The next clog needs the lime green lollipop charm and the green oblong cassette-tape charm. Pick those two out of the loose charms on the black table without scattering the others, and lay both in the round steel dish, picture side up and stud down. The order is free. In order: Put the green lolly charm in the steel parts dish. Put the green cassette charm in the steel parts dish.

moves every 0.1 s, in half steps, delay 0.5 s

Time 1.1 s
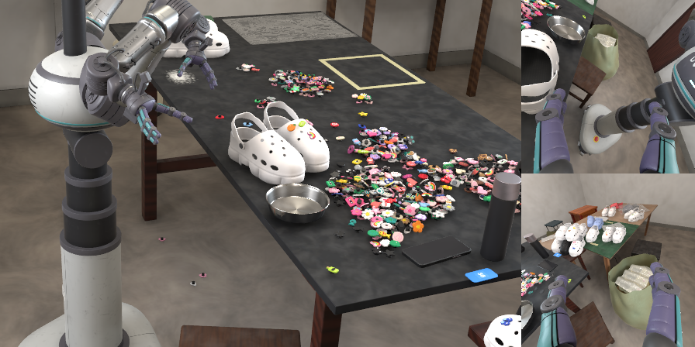C526 R464657614579538452448502415083t500450596i508549597m492549597e459624679 L467694777510551415414461467083t500550596i508451597m492451597e419638809

hold
R512512505501498502500t500504500i500496500m500496500
R531532514500496506500t500507500i500493500m500493500
R550548521498496509500t500510500i500490500m500490500
R562562528497494511500t500510500i500490500m500490500
R569570530498492513500t500509500i500490500m500490500
R571572532498492513500t500507500i500489500m500489500e547546532
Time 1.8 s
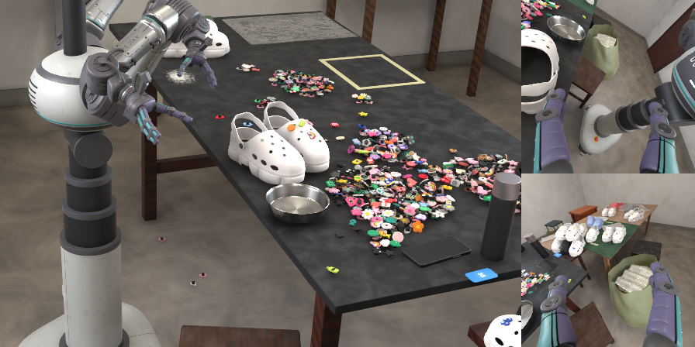C526 R465658615579538453448502414083t500451596i508548597m492548597e460625680 L467694777510551415414461467083t500550596i508451597m492451597e419638809

R571572532498492513500t500506500i500489500m500489500e545552535
R571572532498492513500t500505500i500489500m500489500e538552537
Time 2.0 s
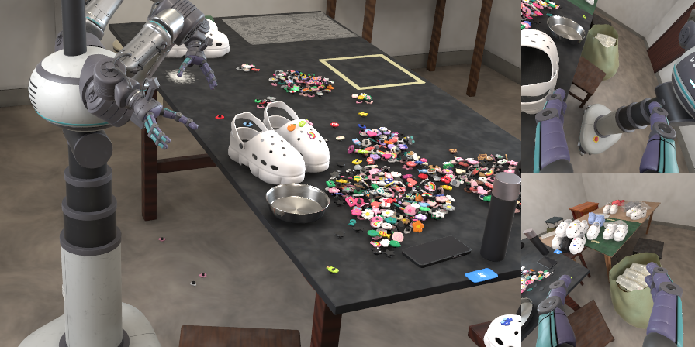C526 R471663617579541454449499414073t500457596i508542597m492542597e463627682 L467694777510551415414461467083t500550596i508451597m492451597e419638809

R571572532498492513500t500506500i500496500m500496500e532554539
R571572532498492513500t500507500i500495500m500495500e525550537
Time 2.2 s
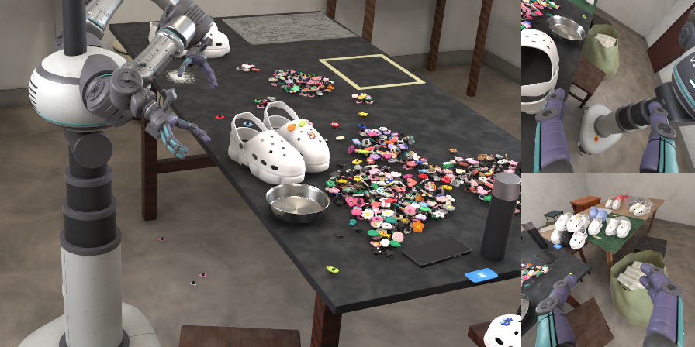C526 R478671620578544456452496412062t500463596i508536597m492536597e468631685 L467694777510551415414461467083t500550596i508451597m492451597e419638809

R571572532498492513500t500508500e516534527
R571572532498492513500t500502500i500494499m500494499e512528521
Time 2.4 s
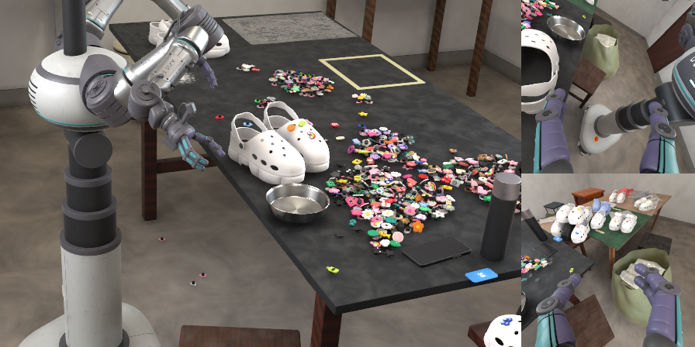C526 R486679624577548457455493411051t500467597i508529597m492529597e473637689 L467694777510551415414461467083t500550596i508451597m492451597e419638809

R573572531498494513500t500517495i500484496m500484496e510526514
R573572531498494513500t500502500i500500499m500500499e511530509
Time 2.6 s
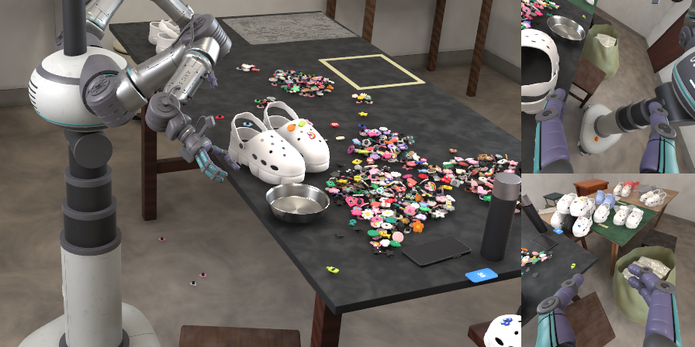C526 R492685626576550459457490410045t500469597i508525597m492525597e475640691 L467694777510551415414461467083t500550596i508451597m492451597e419638809

R571572532498492513500i500504501m500504501e513530501
R571572532499492513500e514536498
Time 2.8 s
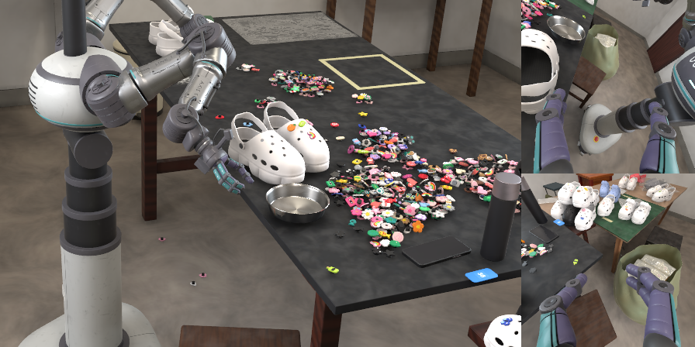C526 R502695631574555461461487409037t500474597i508523597m492523597e479647696 L467694777510551415414461467083t500550596i508451597m492451597e419638809

R569568530499492513500e514534490
R562562528498492513500t500499500e513530486
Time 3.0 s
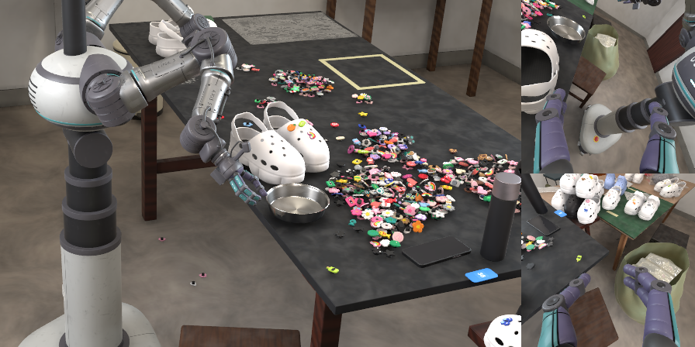C526 R510704634572558462464484408028t500478596i508517596m492517596e480650698 L467694777510551415414461467083t500550596i508451597m492451597e419638809

R552552523498494509500
R543542519498496507500
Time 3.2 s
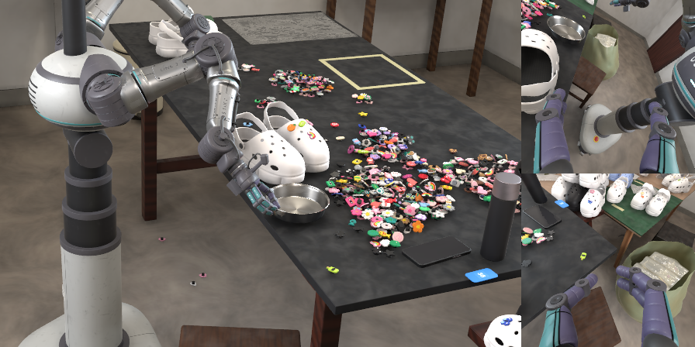C526 R518712637570561464468481407026t500480596i508518596m492518596e482654698 L467694777510551415414461467083t500550596i508451597m492451597e419638809

R527526513
R510510505501498502500
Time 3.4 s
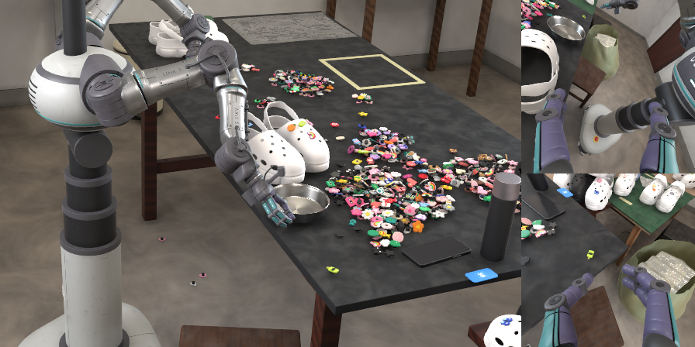C526 R526720641568565466472480406031t500478597i508521597m492521597e483658697 L467694777510551415414461467083t500550596i508451597m492451597e419638809

hold
R499498498500500500500
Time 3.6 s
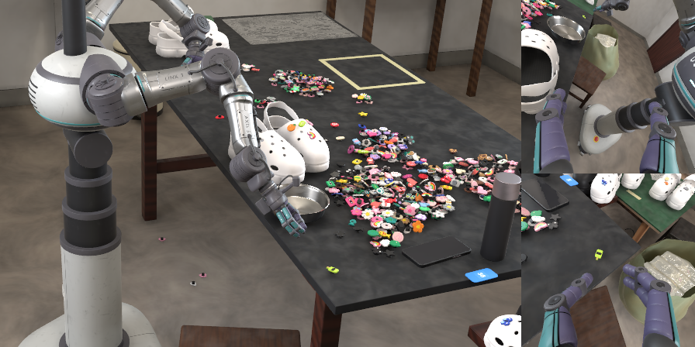C526 R532726643566567467475478406032t500478596i508521597m492521597e484661696 L467694777510551415414461467083t500550596i508451597m492451597e419638809

hold
hold
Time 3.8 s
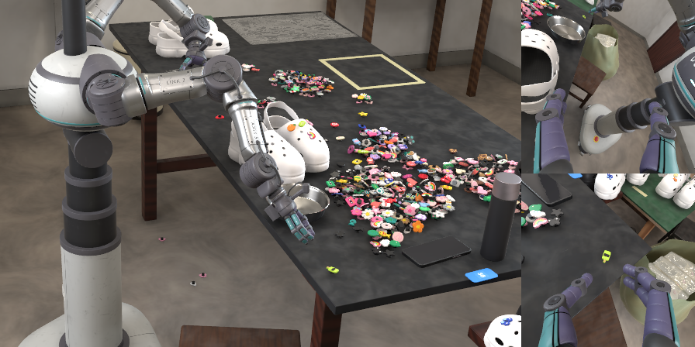C526 R535729645565568467476477406032t500478596i508521597m492521597e485663696 L467694777510551415414461467083t500550596i508451597m492451597e419638809

hold
R521508488
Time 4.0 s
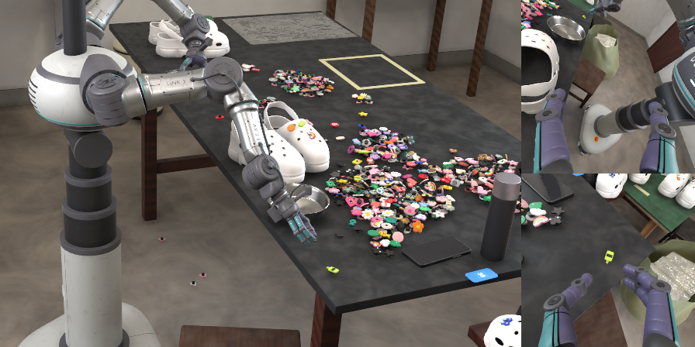C526 R536729645565568467476477406032t500478596i508521597m492521597e485664695 L467694777510551415414461467083t500550596i508451597m492451597e419638809

R543518477e509512443
R552524471e508518427
R548526472
R534526480
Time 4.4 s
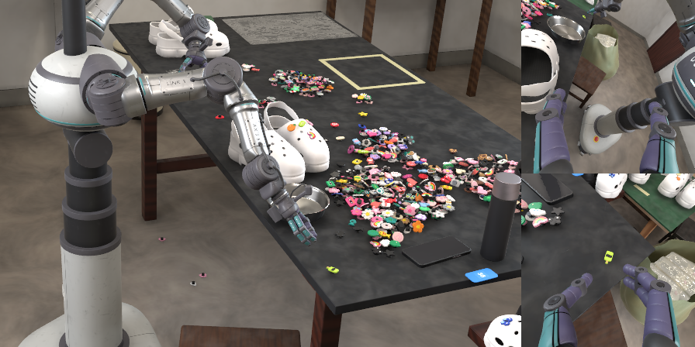C526 R536729645565568467476477406032t500478596i508521597m492521597e485664695 L467694777510551415414461467083t500550596i508451597m492451597e419638809

R518526489
R507516496
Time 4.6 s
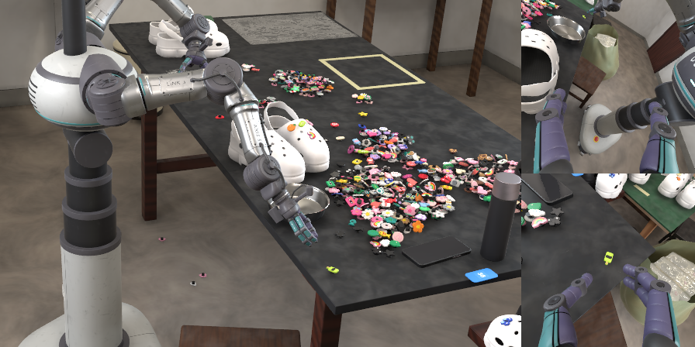C526 R539731643565568467476477406032t500478596i508521597m492521597e486665689 L467694777510551415414461467083t500550596i508451597m492451597e419638809

hold
hold
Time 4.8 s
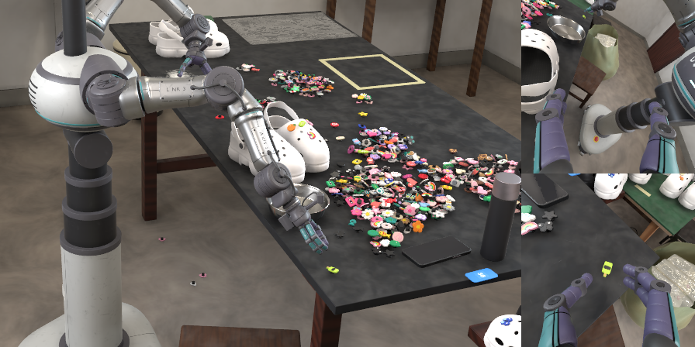C526 R543733641565568467476477406032t500478596i508521597m492521597e486666685 L467694777510551415414461467083t500550596i508451597m492451597e419638809

hold
hold
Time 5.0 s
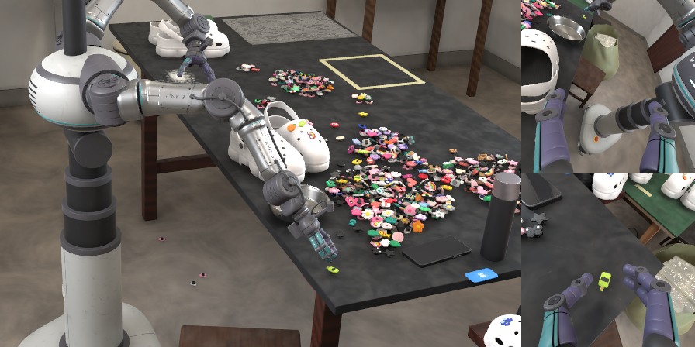C526 R547736639565568467476477406032t500478596i508521597m492521597e487670679 L467694777510551415414461467083t500550596i508451597m492451597e419638809

hold
hold
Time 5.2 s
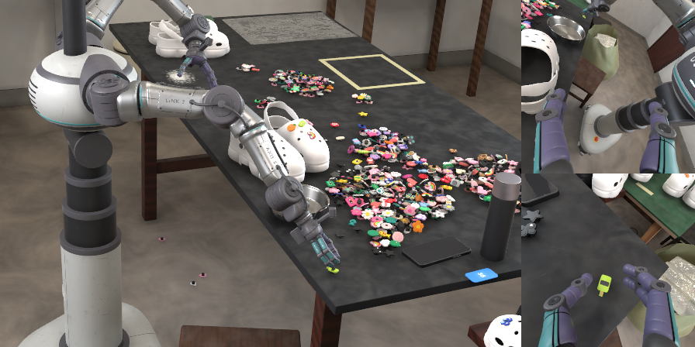C526 R548738638565568467476477406032t500478596i508521597m492521597e487672678 L467694777510551415414461467083t500550596i508451597m492451597e419638809

R498508501t500504500i500496500m500496500
R498516501t500506500i500494500m500494500
R500516500501500502500t500502499i500499499m500499499
R500516500t500506498i500495499m500495499
R499516502t500502500i500498500m500498500
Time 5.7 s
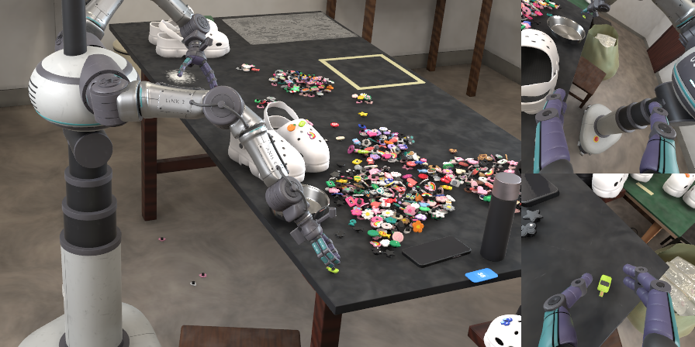C526 R548738638565568467476477406032t500478596i508521597m492521597e487672678 L467694777510551415414461467083t500550596i508451597m492451597e419638809

R498516501t500504499i500496499m500496499
Rt500505499i500496499m500496499
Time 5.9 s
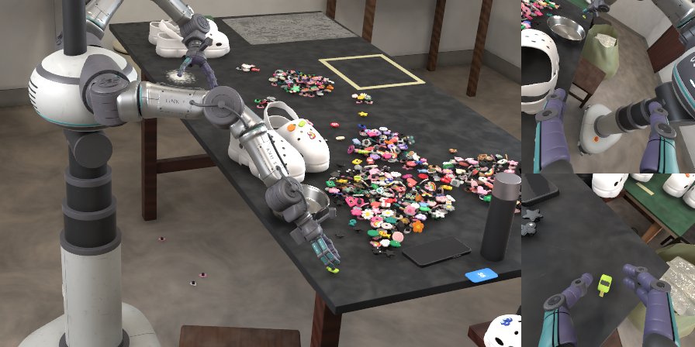C526 R548738638565568467476477406031t500478596i508521597m492521597e487673678 L467694777510551415414461467083t500550596i508451597m492451597e419638809

Rt500499500i500501500m500501500
Rt500498501i500502501m500502501
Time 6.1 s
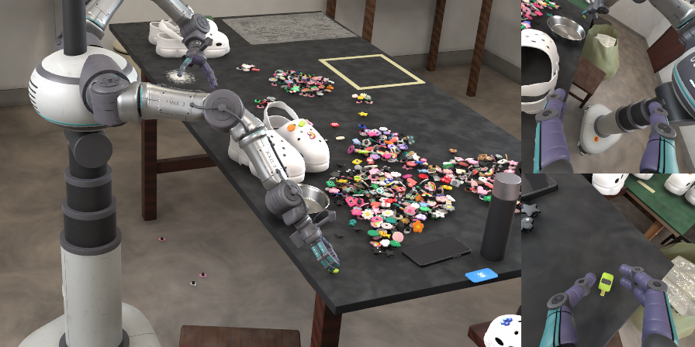C526 R548741638565569467477477406025t500482596i508517597m492517597e487675677 L467694777510551415414461467083t500550596i508451597m492451597e419638809

hold
R500500500
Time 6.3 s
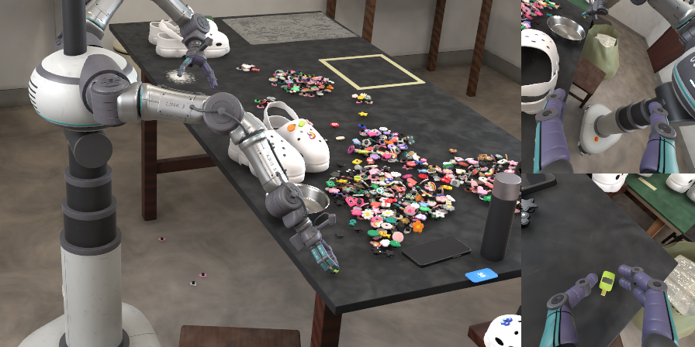C526 R548743638565569467477477406020t500484596i508515597m492515597e487677677 L467694777510551415414461467083t500550596i508451597m492451597e419638809

Rt500498501
Rt500500501i500498500m500498500
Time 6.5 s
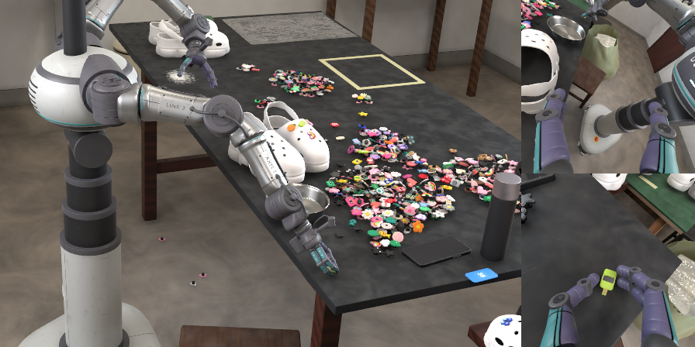C526 R548743638565569467477477406015t500487595i508513596m492513596e487677677 L467694777510551415414461467083t500550596i508451597m492451597e419638809

Rt500504501i500495500m500495500
Ri500495500m500495500
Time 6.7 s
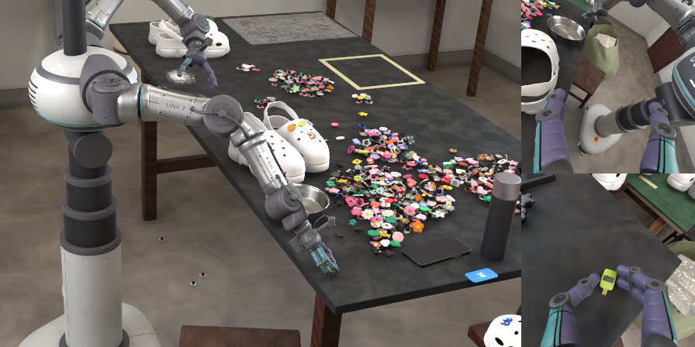C526 R548743638565569467477477406019t500485596i508516597m492516597e487677677 L467694777510551415414461467083t500550596i508451597m492451597e419638809

Rt500502499i500498499m500498499
Rt500507497i500495498m500495498
Rt500505498i500496499m500496499
R500498500
R500494500t500502500m500495499
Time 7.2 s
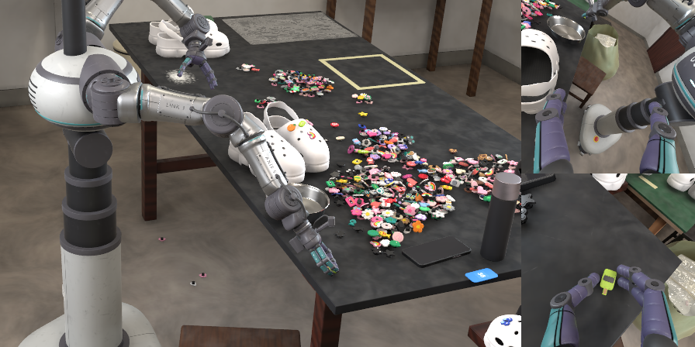C526 R548743638565569467477477405015t500487596i508513597m492513597e487677677 L467694777510551415414461467083t500550596i508451597m492451597e419638809

R500490500
R500484500
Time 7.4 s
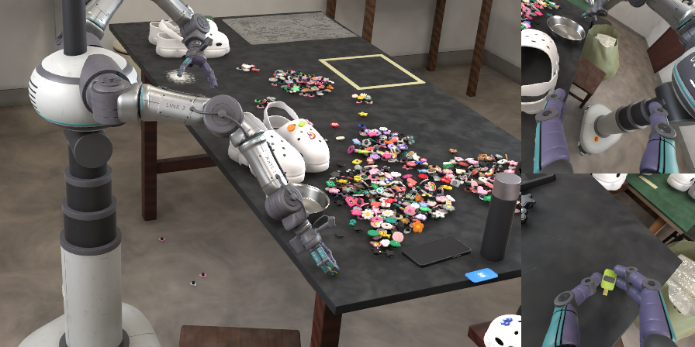C526 R548743638565569467477477406012t500488596i508511596m492512597e487677677 L467694777510551415414461467083t500550596i508451597m492451597e419638809

R500476500t500503499
R498470501
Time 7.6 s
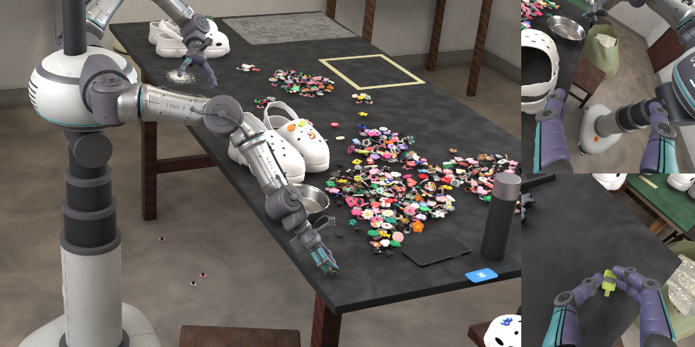C526 R548743638565569467477477406008t500491595i508508596m492512597e487677677 L467694777510551415414461467083t500550596i508451597m492451597e419638809

R500466500
R500476500
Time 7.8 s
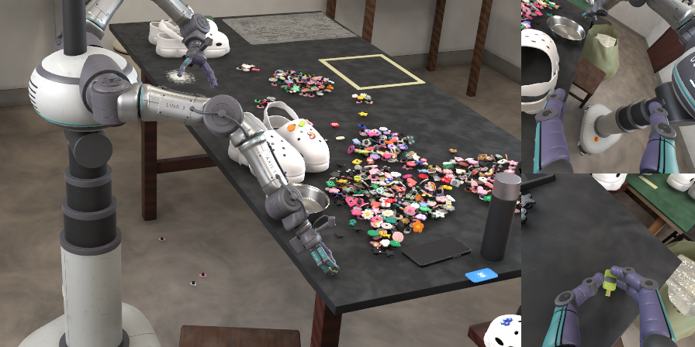C526 R548743638565569467477477406008t500491595i508508596m492512597e487677677 L467694777510551415414461467083t500550596i508451597m492451597e419638809

hold
hold
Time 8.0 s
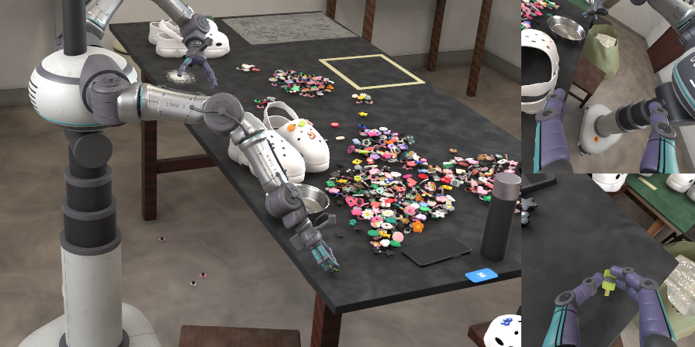C526 R548741638565569467477477406008t500490596i508507596m492511597e487675677 L467694777510551415414461467083t500550596i508451597m492451597e419638809

hold
R498482513500498500500
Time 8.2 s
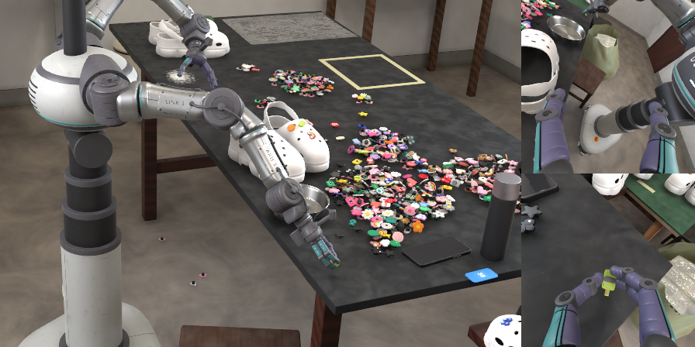C526 R548737638565569467477477406008t500490596i508507596m492511597e486670677 L467694777510551415414461467083t500550596i508451597m492451597e419638809

R494464529500496500500
R490458551500494500500
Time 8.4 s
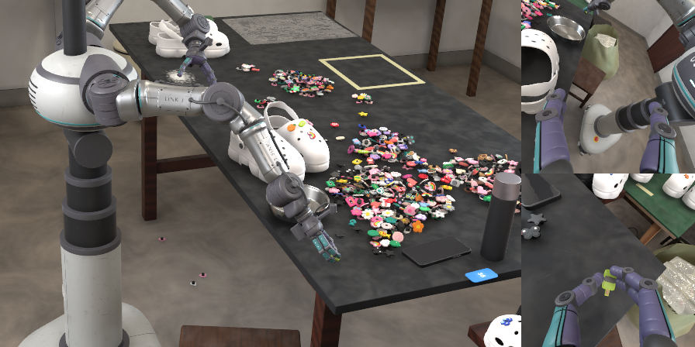C526 R548735638565569467477477406008t500490596i508507596m492511597e486669677 L467694777510551415414461467083t500550596i508451597m492451597e419638809

R488460568499494498500e491462571
R486472581499494498500e487476587
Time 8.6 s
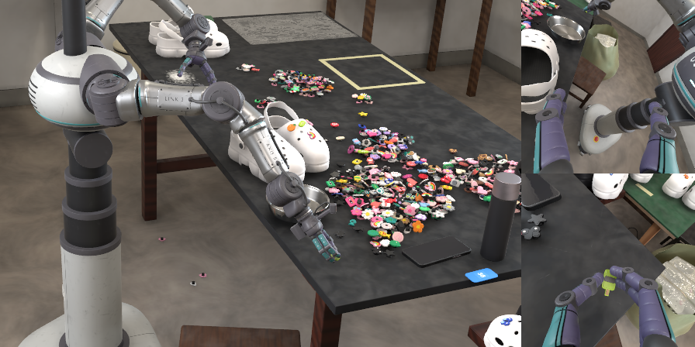C526 R548735638565569467477477406008t500490596i508507596m492511597e486669677 L467694777510551415414461467083t500550596i508451597m492451597e419638809

R482486590500494500500e483486586
R481494595500492500500e477490581
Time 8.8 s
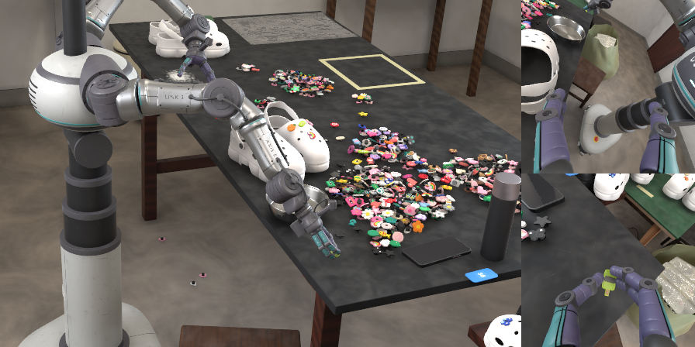C526 R547732641565569468478477405008t500490596i508507596m492511597e486665680 L467694777510551415414461467083t500550596i508451597m492451597e419638809

R481498595500492500500e474498578
R483500594500492500500t500504499i500499500m500495498e472498568
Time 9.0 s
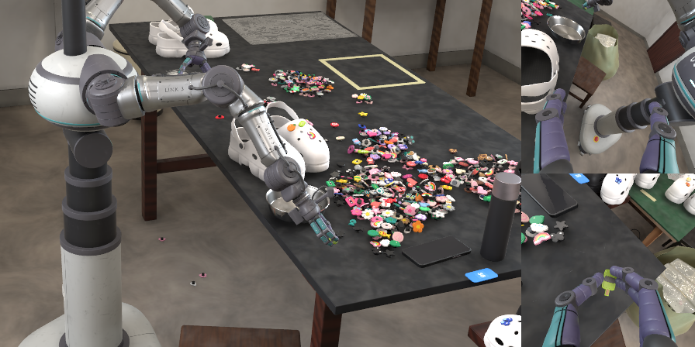C526 R546727649566569470480477405008t500490596i508507596m492511597e485661688 L467694777510551415414461467083t500550596i508451597m492451597e419638809

R483502594500492500500e471498558
R483504592500494500500m500494498e468498555
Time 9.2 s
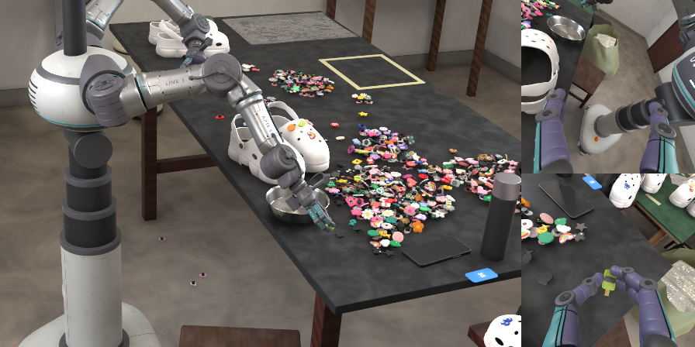C526 R544726659567568471482477404008t500490596i508507596m492511597e484659697 L467694777510551415414461467083t500550596i508451597m492451597e419638809

R484510588500494500500e469504551
R487530570500494500500e478522540
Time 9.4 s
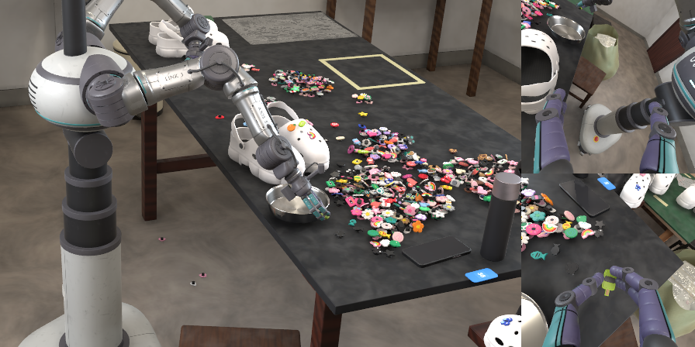C526 R543725667568568473485477404008t500490596i508507596m492511597e482659702 L467694777510551415414461467083t500550596i508451597m492451597e419638809

R491546550500494500500e489540528
R495550526t500503499m500495499e498542515
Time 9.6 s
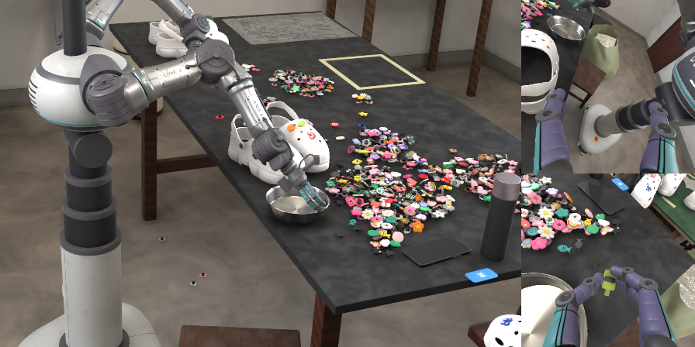C526 R541726680569568475488477403007t500491596i508507596m492511597e477658713 L467694777510551415414461467083t500550596i508451597m492451597e419638809

R496544509500498500500
R498534501t500502499i500501500
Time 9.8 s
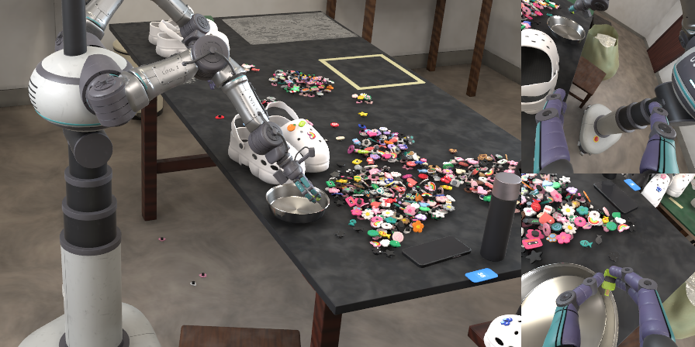C526 R539727689569568477490477403007t500491596i508507596m492511597e474659719 L467694777510551415414461467083t500550596i508451597m492451597e419638809

R500522500m500496498
R500510500t500501500m500496499
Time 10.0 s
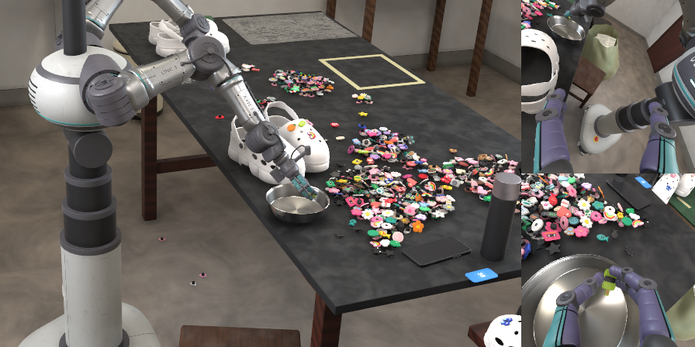C526 R538732695570568478492477403007t500491596i508506596m492511597e473663722 L467695777510551415414461467083t500550596i508451597m492451597e419638809

Ri500501501
R500500500t500504499i500499500m500494498
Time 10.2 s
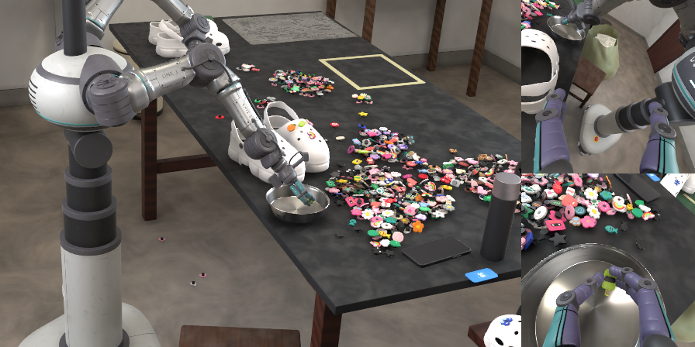C526 R538737696570568479493477403007t500491596i508506596m492511597e473667723 L467694777510551415414461467083t500550596i508451597m492451597e419638809

Rm500495498
Rt500503499i500499500m500496499
